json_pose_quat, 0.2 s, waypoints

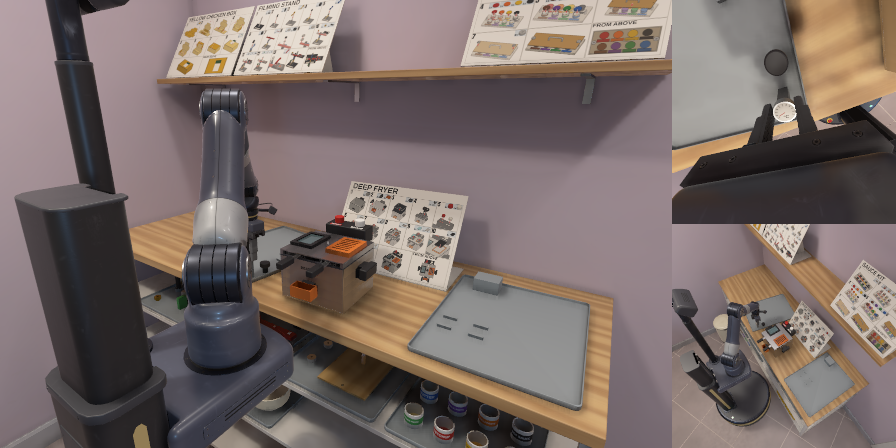R 420 312 79, 0 -1 -100, -14 -99 1, 30. Base. Camera -376 -580 563, 78 55 -31, 57 -82 0
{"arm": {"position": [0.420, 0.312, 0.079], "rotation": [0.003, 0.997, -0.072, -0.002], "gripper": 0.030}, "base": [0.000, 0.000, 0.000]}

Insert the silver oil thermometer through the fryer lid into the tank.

{"arm": {"position": [0.420, 0.313, 0.107], "rotation": [0.002, 0.997, -0.072, -0.002], "gripper": 0.001}}
